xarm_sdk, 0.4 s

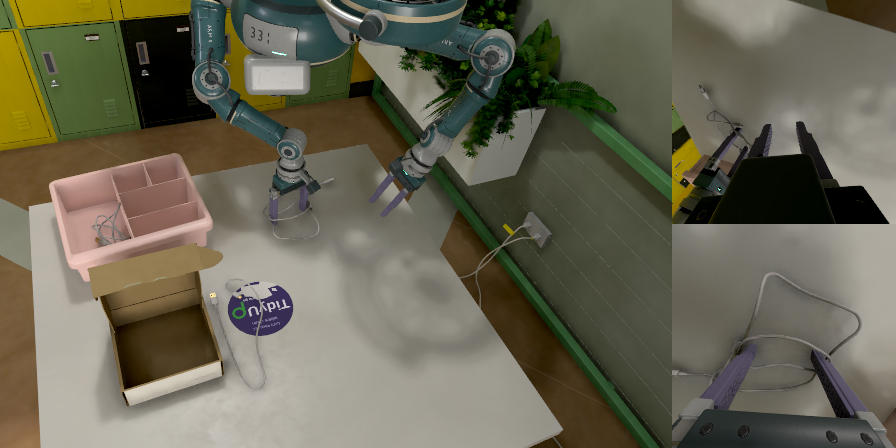R 168 80 762, 0 0 -100, 88 -47 0, 80. L 104 299 838, 19 -37 -91, 43 86 -27, 35. Camera 1058 471 1762, -66 -19 -72, -38 92 10
right.set_servo_cartesian([168.2, 79.6, 762.1, 179.9, 0.1, 61.7])
right.set_gripper_position(849)
left.set_servo_cartesian([103.6, 299.3, 838.3, -163.7, 18.8, 159.0])
left.set_gripper_position(371)

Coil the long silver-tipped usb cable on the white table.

right.set_servo_cartesian([168.3, 79.5, 762.1, 179.9, 0.1, 61.7])
right.set_gripper_position(850)
left.set_servo_cartesian([95.3, 284.5, 836.5, -159.9, 14.7, 174.1])
